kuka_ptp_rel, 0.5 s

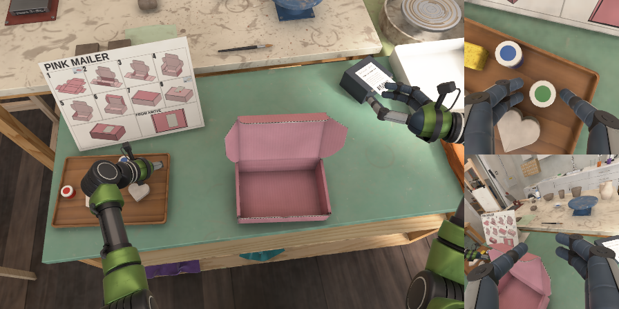R joints 31 21 99 90 -102 50, 650 -295 1220, 82 49 -30, 45 -87 -20, 40, tips 0 -29 145, 12 28 147, -12 28 147. L joints 16 24 63 44 -72 69, 695 319 887, 40 9 -91, 21 -98 0, 53, tips 0 36 145, 12 -35 147, -12 -34 146. Torso joints 733. Base. Camera 256 68 1828, 44 -3 -90, -12 -99 -3

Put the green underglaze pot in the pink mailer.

R: PTP_REL {A1 -0.06, A2 0.09, A3 -0.16, A4 -0.06, A5 0.04, A6 -0.03}
R: GRIP(39.9)
L: PTP_REL {A1 0.00, A2 0.19, A3 -0.22, A4 -0.04, A5 -0.15, A6 0.15}
L: GRIP(43.6)
L: SET_thumb({thumb_x 0.0, thumb_y -5.2, thumb_z 0.0})
L: SET_index({index_x 0.0, index_y 5.3, index_z 0.0})
L: SET_middle({middle_x 0.0, middle_y 4.4, middle_z 0.4})
